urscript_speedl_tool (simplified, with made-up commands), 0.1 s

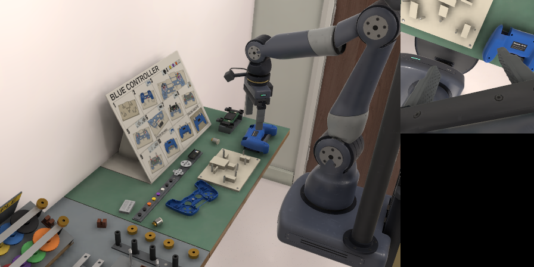R 190 695 1267, 1 100 0, -22 0 98, 87. Base. Camera 858, 2 51 86, 100 -4 0

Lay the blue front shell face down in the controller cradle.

speedl(in_tool([0.218, -0.147, 0.101, 0.00, -0.01, -0.73]), a=5)
rq_move(53)
set_base([0.000, 0.000, 0.00])
